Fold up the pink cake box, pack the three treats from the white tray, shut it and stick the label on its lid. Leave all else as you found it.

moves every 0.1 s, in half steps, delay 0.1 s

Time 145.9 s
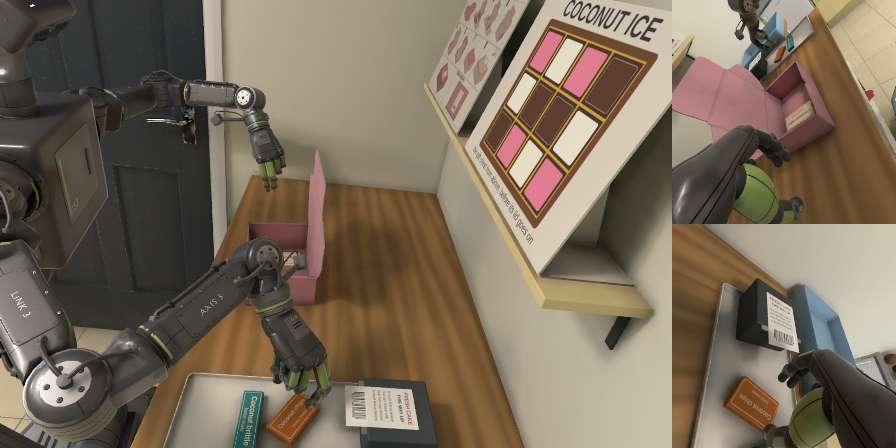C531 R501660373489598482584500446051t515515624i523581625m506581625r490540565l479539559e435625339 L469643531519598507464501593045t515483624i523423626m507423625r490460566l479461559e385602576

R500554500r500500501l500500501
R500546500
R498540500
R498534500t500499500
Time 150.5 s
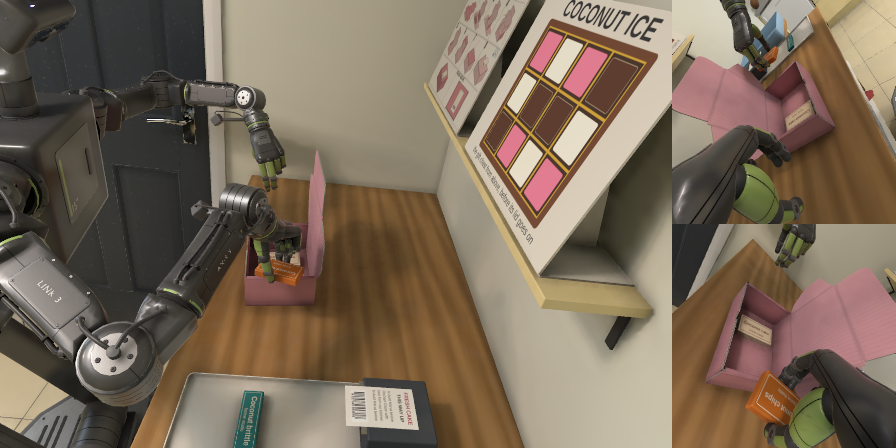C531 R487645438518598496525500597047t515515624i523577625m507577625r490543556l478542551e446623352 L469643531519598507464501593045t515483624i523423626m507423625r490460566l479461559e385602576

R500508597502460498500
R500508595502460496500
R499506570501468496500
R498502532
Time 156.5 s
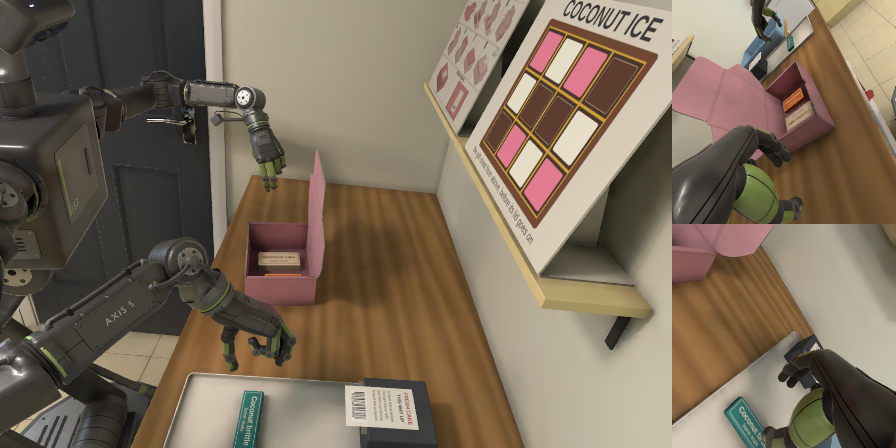C531 R484650377506598481597499524058t515510624i524583625m506583626r490540566l479539559e413612319 L469643531519598507464501593045t515483624i523423626m507423625r490460566l479461559e385602576

R491506459500538502500
hold
hold
hold
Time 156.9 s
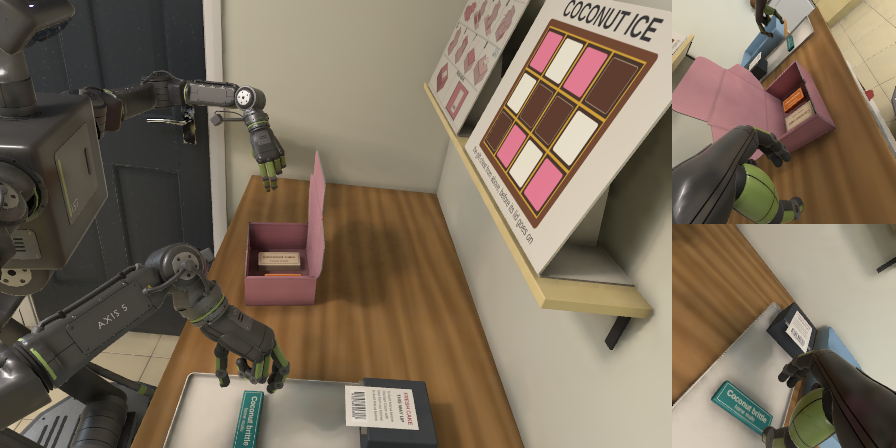C531 R483651369501598480600499501058t515510624i524583625m506583626r490540566l479539559e411612318 L469643531519598507464501593045t515483624i523423626m507423625r490460566l479461559e385602576

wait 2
R498500502
hold
R496500501
hold
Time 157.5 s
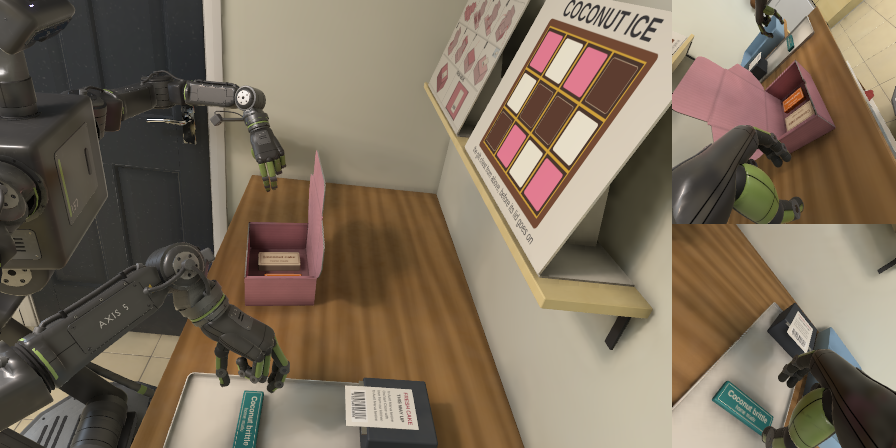C531 R483651370501598480600500502058t515510624i524583625m506583626r490540566l479539559e412612318 L469643531519598507464501593045t515483624i523423626m507423625r490460566l479461559e385602576

R498498500
R498502500t500505500i500495500m500495500
R498528500
R496556501i500495500m500495500
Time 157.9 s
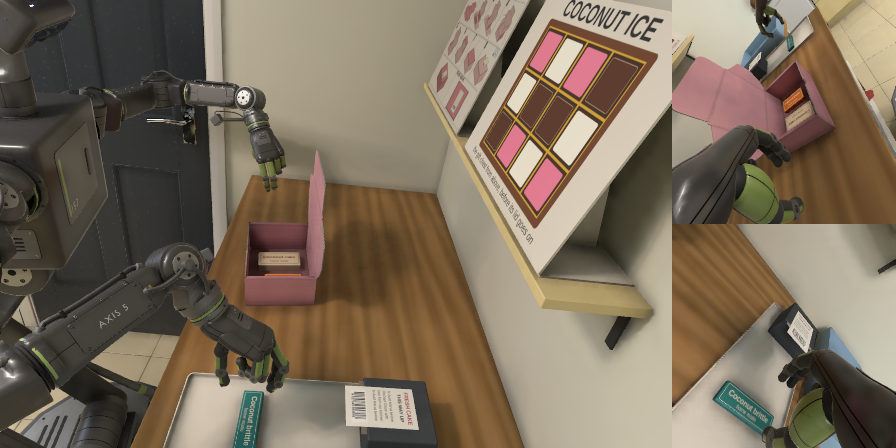C531 R483652370501598480600500502056t515511625i524582625m506582626r490540566l479539559e412612318 L469643531519598507464501593045t515483624i523423626m507423625r490460566l479461559e385602576

R496566501t500504500i500496500m500495500
R496564501t500504500
R498554500500502498500t500503500
R498548500t500511498i500494499m500494498r500500498l500500499
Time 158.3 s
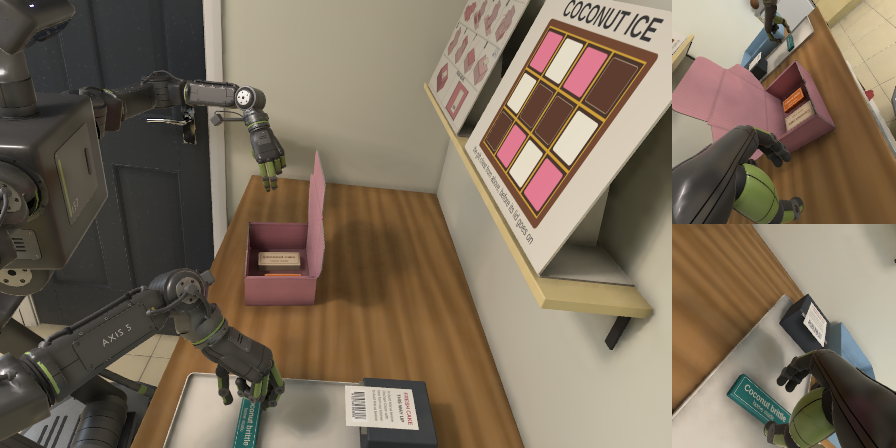C531 R482665370501598480600500502044t515517625i524576625m506575626r490540566l479539559e410615318 L469643531519598507464501593045t515483624i523423626m507423625r490460566l479461559e385602576

R498540500t500504499i500498499m500498499r500501500l500499500e502506502
R498534500t500499500i500501500m500501500r500500501e502506502
R498520500t500495501r500500501l500500501
R496508499
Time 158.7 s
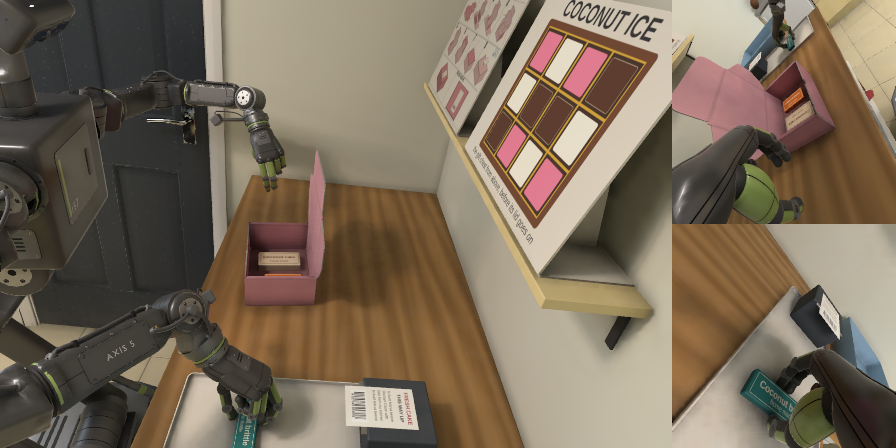C531 R482674370501598479600499501036t515522624i523573625m506573625r490540566l479539559e410618319 L469643531519598507464501593045t515483624i523423626m507423625r490460566l479461559e385602576

Ri501503501
Rt500497500i501504501
Rt500503500i501498501m500495500
Ri501497501
Rm500495500
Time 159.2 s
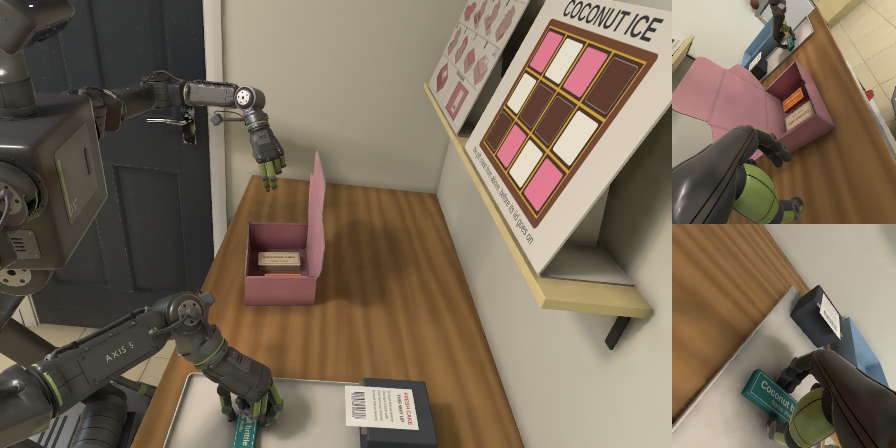C531 R482674370502598480600498501037t515521624i523572625m506573625r490540566l478539560e410618319 L469643531519598507464501593045t515483624i523423626m507423625r490460566l479461559e385602576

Rt500499500i500496500m500501500
Rt500502500i500499500m500499500
Rt500507499i500497499m500497499r500500499l500500499
Rt501511498i500496499m500494498r500500497l501500497
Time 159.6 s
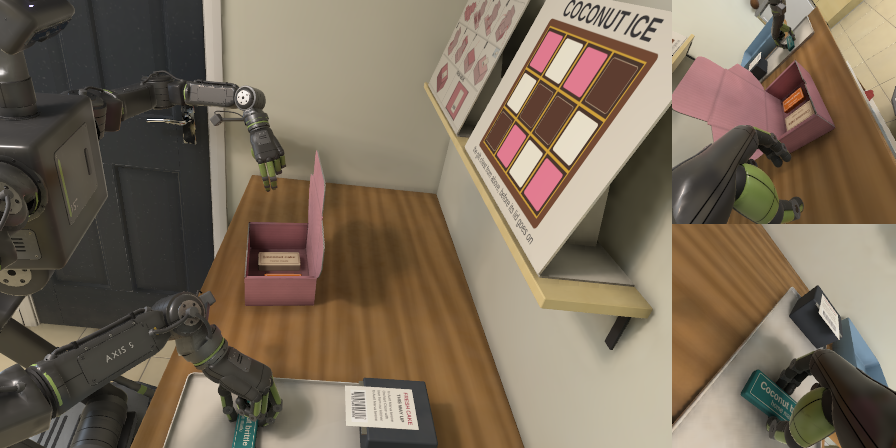C531 R483674370503598480600497501034t515522624i523571625m506571626r490540566l478539560e410618319 L469643531519598507464501593045t515483624i523423626m507423625r490460566l479461559e385602576

Rt501512498i500494499
R494506499m500494498r500500497l501501497
R494494499t501510498r500500497
R494476499r500500497l500500498
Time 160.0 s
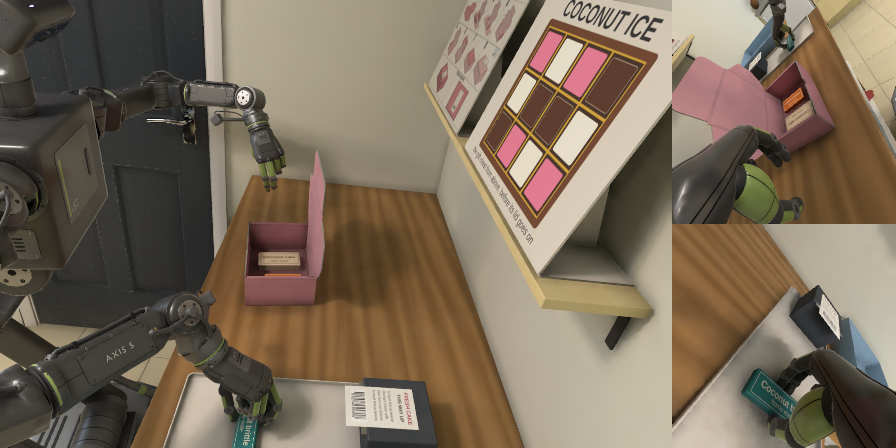C531 R482674370502598480600498501032t515524624i523571625m507571625r490540563l479540556e410618319 L469643531519598507464501593045t515483624i523423626m507423625r490460566l479461559e385602576

R498450500t500508498r500500497l500500498
R498428500t500506499i499496500m499495499r500500497l500500498
R498416502500496500500t501508499l500501498
R499410506500492500500t501509498i500496499r500501498l500501498
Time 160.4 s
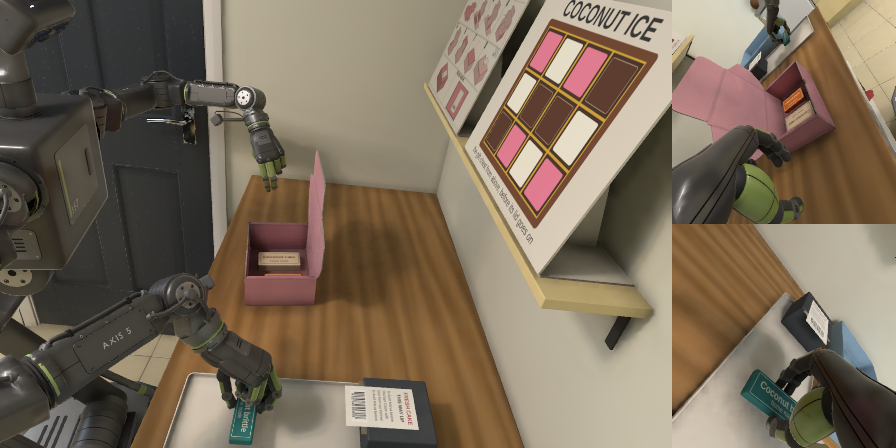C531 R482663370501598480600499501032t515523624i523570626m506570625r491540559l479540553e410615318 L469643531519598507464501593045t515483624i523423626m507423625r490460566l479461559e385602576

R502424518500482500500t501511498
R504442533498470500500i500495498m500495498r499501499l500501499
R506460545500460500500i499495499r499501499l500501499
R508468551500452500500
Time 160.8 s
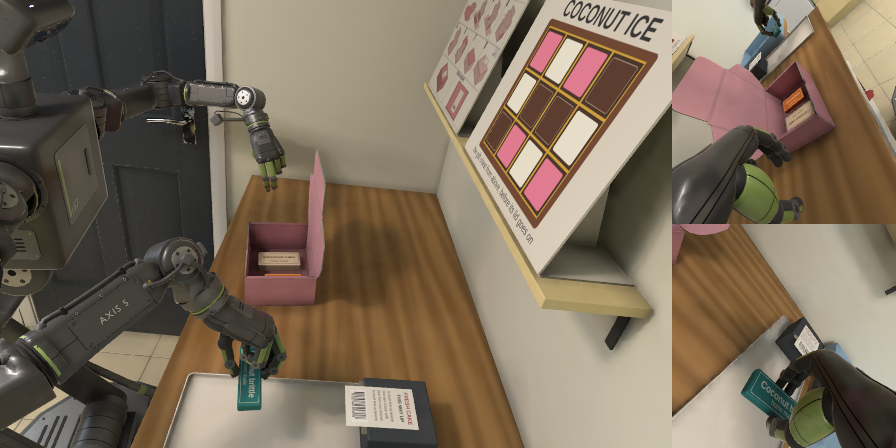C531 R483649375505598480598499518032t515523624i524570625m506570625r490541557l478541552e412612318 L469643531519598507464501593045t515483624i523423626m507423625r490460566l479461559e385602576

R509478556500448500500r500501499
R508482562500444500500
R508488564500442500500
R510492566500440500500
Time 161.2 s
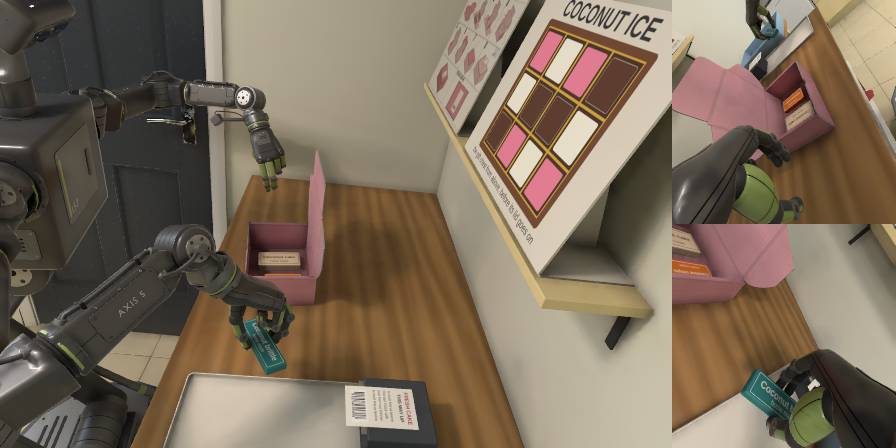C531 R486645388512598483584500555032t515523624i523570625m506570625r490542556l478542551e417613321 L469643531519598507464501593045t515483624i523423626m507423625r490460566l479461559e385602576

R509494570502440498500
R509494574502442498500e544514534
R505496575500446500500
R504496577500452500500
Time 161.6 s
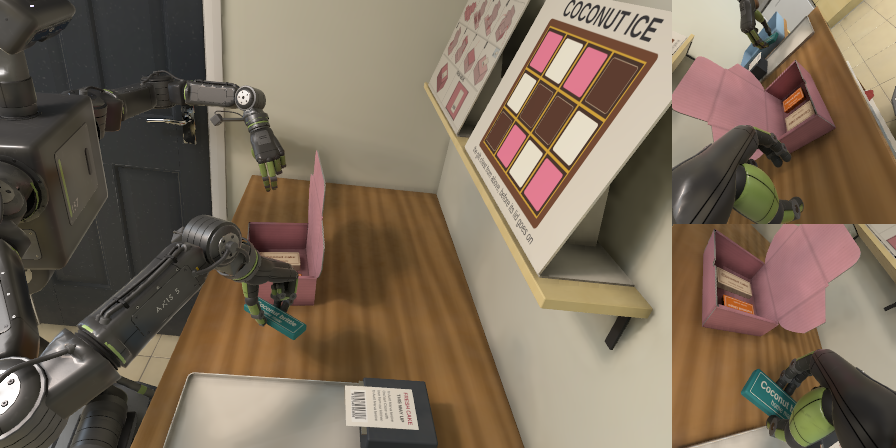C531 R488644404518598490553499585032t515523624i523570625m506570625r490542556l478542551e426617327 L469643531519598507464501593045t515483624i523423626m507423625r490460566l479461559e385602576

R502500579500456498500
R502500581500460498500
R499500585500466500500
R497500586500470500500t500509498i500496499m500496499r500501499
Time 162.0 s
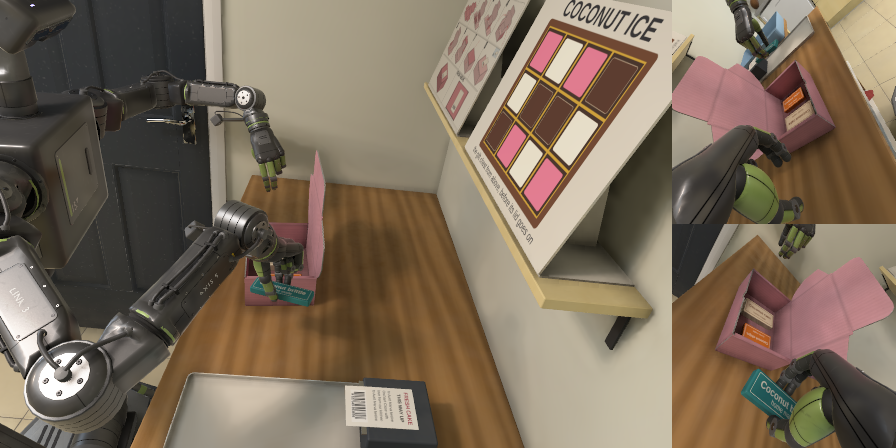C531 R489644422520598496524500597032t515523624i523570625m506570625r490542556l478542551e437621339 L469643531519598507464501593045t515483624i523423626m507423625r490460566l479461559e385602576

R495500590500474500500t500508498
R492500592502478498500i500497499m500497499
R492502594502482498500
R492504596500486500500
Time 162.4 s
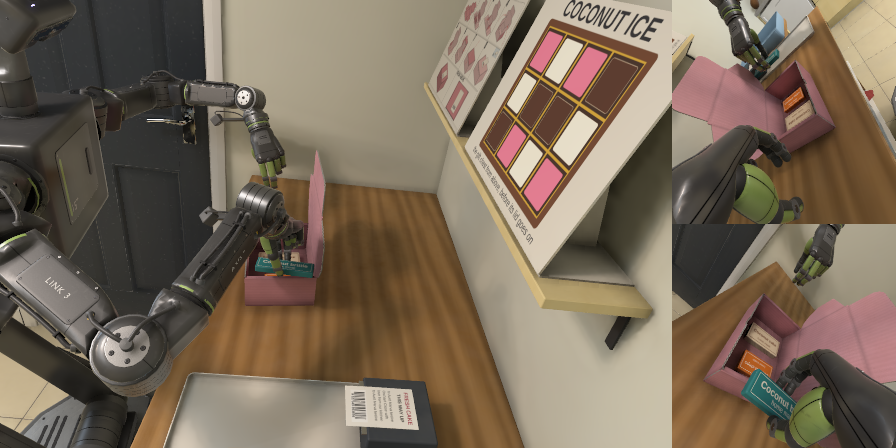C531 R489645442521598500505499600032t515523624i524570625m506570625r490543556l478542551e447623354 L469643531519598507464501593045t515483624i523423626m507423625r490460566l479461559e385602576

R490504597500488500500
R487504599502488498500
R490502597502490498500t500509498i499495499m500495498
R490502595500490500500t500511498m500494498
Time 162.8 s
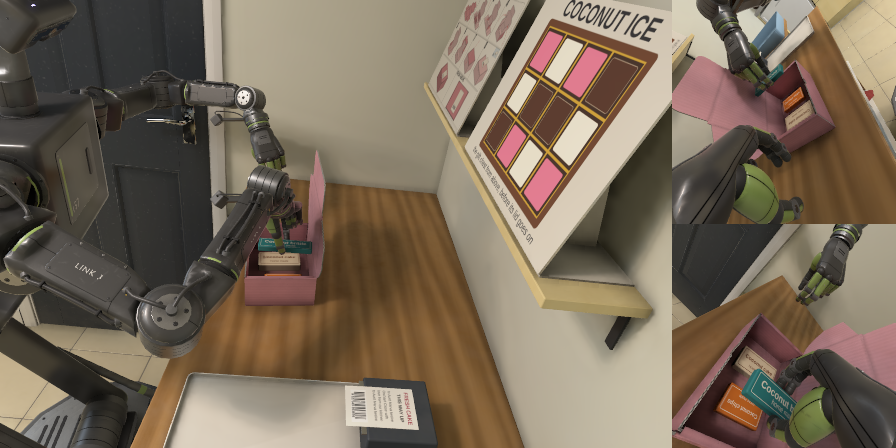C531 R487646464520598502496499600032t515523624i524570625m506570625r490543556l478542551e454624371 L469643531519598507464501593045t515483624i523423626m507423625r490460566l479461559e384602576

R488504597500490500500e515488587
R488504591502490498500
R493500556502494498500
R496496516
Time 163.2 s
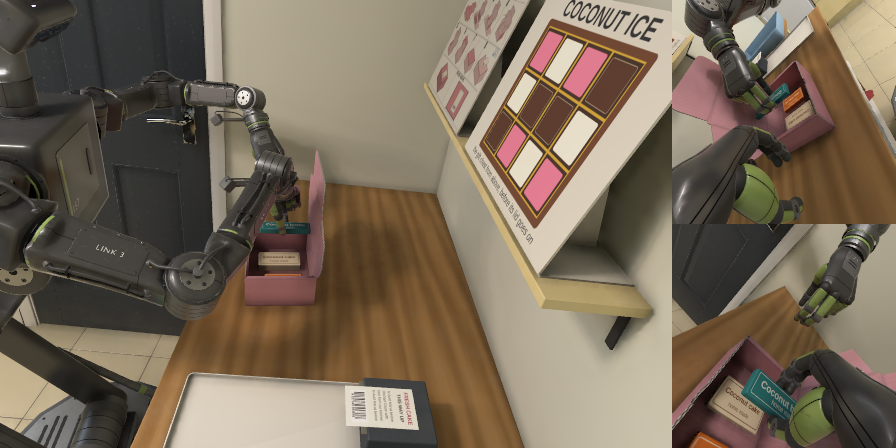C531 R485648484520598503488499599032t515523624i523570625m507570625r490543556l478542551e457622390 L469643531519598507464501593045t515483624i523423626m507423625r490460566l479461559e385602576

Rt500509498m500495499
Rt500507499i500496500m500496499
R498498498
hold
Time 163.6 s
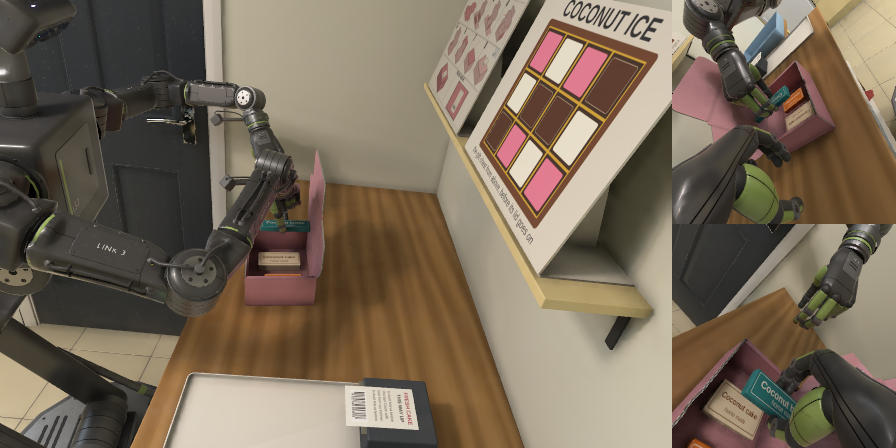C531 R485648484520598503488499599032t515523624i523570625m507570625r490543556l478542551e457622392 L469643531519598507464501593045t515483624i523423626m507423625r490460566l479461559e385602576

R498514498i500497499
R497544496
R497562496
R497564496
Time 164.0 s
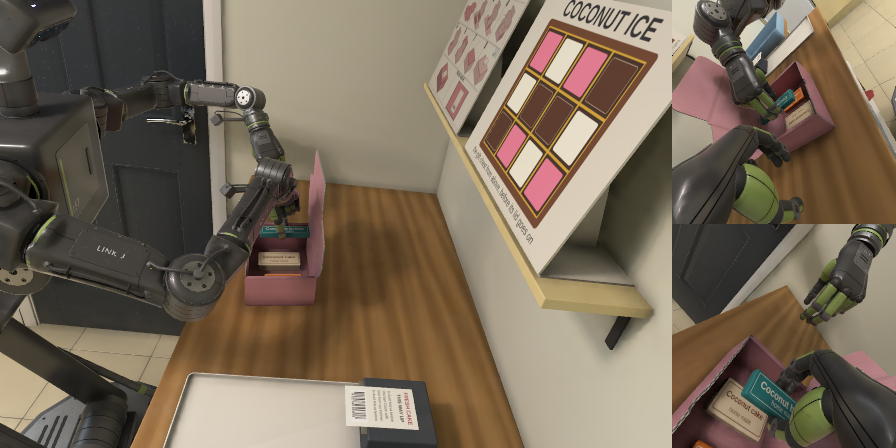C531 R485654484520598503488499599032t515523624i524570625m507570625r490543556l478542551e456624391 L469643531519598507464501593045t515483624i523423626m507423625r490460566l479461559e385602576

R497554496
R499544496
R498534498
R498526498
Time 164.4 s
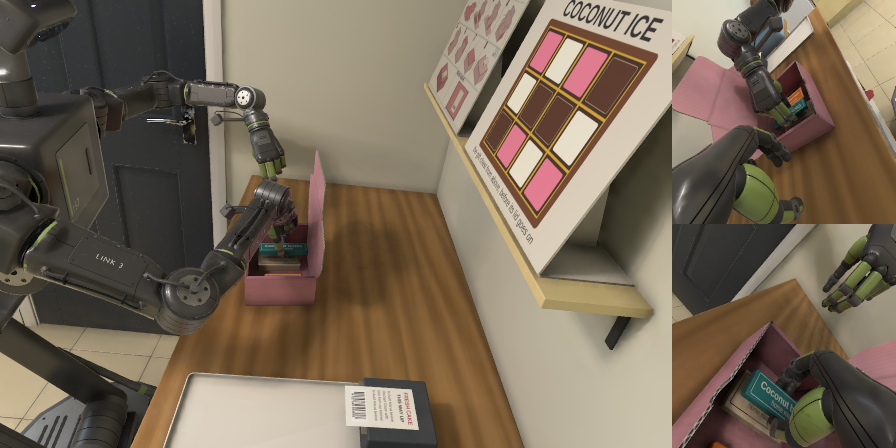C531 R484666484520598503488499599032t515523624i524570625m507570625r490543556l478542551e454631390 L469643531519598507464501593045t515483624i523423626m507423625r490460566l479461559e385602576

R498516498
R498506498
hold
Rt502508499r500500501
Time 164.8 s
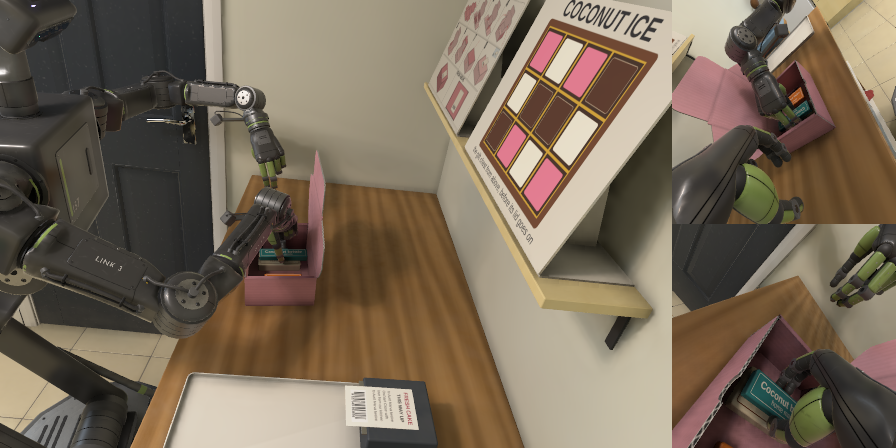C531 R484669484521598503488499599032t515523624i524570625m507570625r490543556l478542551e453633390 L469643531519598507464501593045t515483624i523423626m507423625r490460566l479461559e385602576

hold
hold
hold
R499496496
